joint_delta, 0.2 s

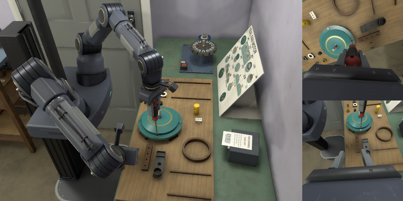R joints 50 26 9 78 15 93 -132, 389 -419 212, 1 71 -71, 100 -2 0, 50. L joints -48 63 -1 53 -13 80 26, 450 -200 203, 0 0 -100, -45 -89 0, 33. Torso joints 530. Base. Camera 605 -986 958, -15 74 -66, 99 15 -6

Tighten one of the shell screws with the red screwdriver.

R500500500499500501500500 L528501561507447501213467 B500500500
